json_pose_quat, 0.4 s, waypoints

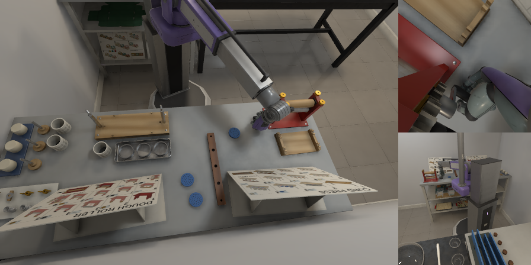R 684 137 887, -74 30 -61, 55 -26 -79, 22, tips 15 31 120, 24 68 123, 7 68 123, -8 29 71, -17 31 60. Base. Camera 949 -412 1705, -35 26 -90, 47 88 7
{"arm": {"position": [0.684, 0.137, 0.887], "rotation": [0.365, -0.752, -0.488, 0.252], "gripper": 0.022, "thumb": [0.015, 0.031, 0.120], "index": [0.024, 0.068, 0.123], "middle": [0.007, 0.068, 0.123], "ring": [-0.008, 0.029, 0.071], "little": [-0.017, 0.031, 0.060]}, "base": [0.000, 0.000, 0.000]}

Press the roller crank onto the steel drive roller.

{"arm": {"position": [0.684, 0.137, 0.888], "rotation": [0.364, -0.752, -0.489, 0.252], "gripper": 0.034, "thumb": [0.015, 0.024, 0.122], "index": [0.024, 0.075, 0.123], "middle": [0.007, 0.072, 0.123], "ring": [-0.009, 0.031, 0.076], "little": [-0.017, 0.032, 0.068]}, "base": [0.000, 0.000, -0.001]}
